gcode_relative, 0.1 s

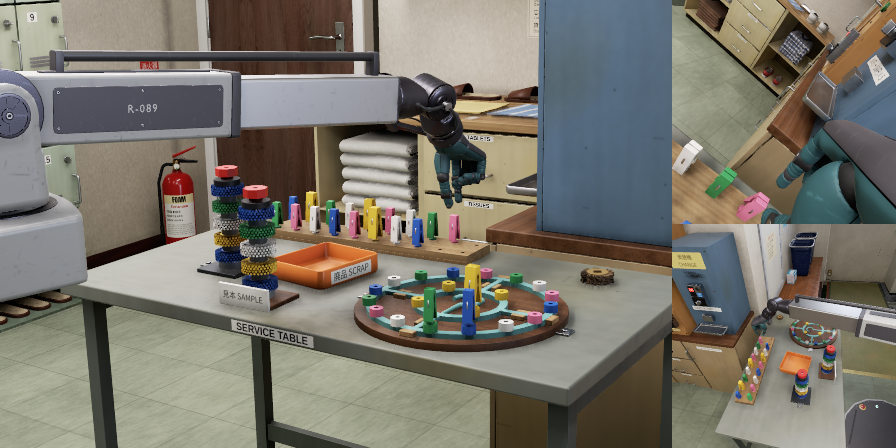R 916 9 103, 0 0 -100, 96 29 0, 8, tips 15 28 122, 16 66 123, 6 36 86, -8 31 78, -18 32 70. Base. Camera -477 -1365 542, 61 75 -24, 77 -63 -3

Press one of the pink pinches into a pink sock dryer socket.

G4 P0
